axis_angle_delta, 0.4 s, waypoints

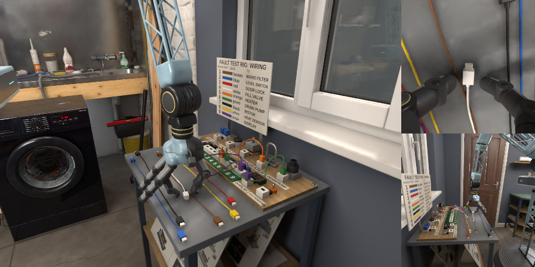R 578 -119 23, 0 0 -100, -98 20 0, 31, tips 0 -28 175, 30 125 157, 0 26 178, -30 125 157. Base. Camera 354 -707 447, 40 84 -36, 90 -44 -2

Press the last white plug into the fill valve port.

position: 0.0 0.0 -0.2; rotation: 0.03 -0.98 0.17 0.1; gripper: 2.3; thumb: 0.0 0.4 0.0; index: 0.0 -0.1 0.0; middle: 0.0 -0.4 0.0; ring: 0.0 0.0 0.0
